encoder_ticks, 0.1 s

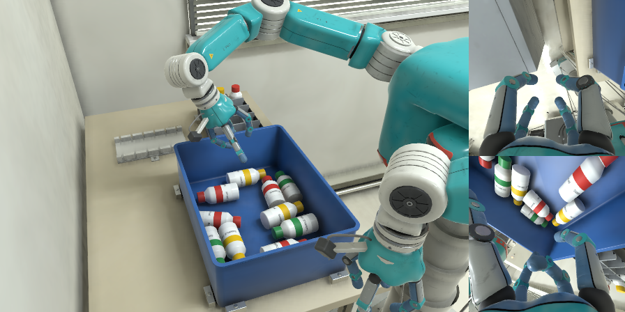R joints 98 69 -98 79 -50 101 -45, 437 -349 180, -48 16 -86, -32 -95 0, 72, tips 0 -102 102, 25 0 123, 0 -17 79, -25 0 123. L joints 115 45 -101 89 -61 77 -15, 483 123 200, -1 1 -100, 27 -96 -1, 43, tips 0 28 123, 28 0 123, 0 -28 123, -28 0 123. Torso joints 390. Base. Camera 818 296 693, -40 -69 -60, -86 50 -1
3160,2830,938,2949,1483,3198,1538,72,0,-102,102,25,0,123,0,-17,79,-25,0,123,3362,2558,904,3065,1356,2919,1882,43,0,28,123,28,0,123,0,-28,123,-28,0,123,390,0,0,2048

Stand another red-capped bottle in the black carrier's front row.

3128,2844,910,3021,1474,3112,1547,72,0,-102,102,25,0,123,0,-17,79,-25,0,123,3362,2557,904,3064,1356,2920,1882,42,0,28,123,28,0,123,0,-28,123,-28,0,123,390,0,0,2048
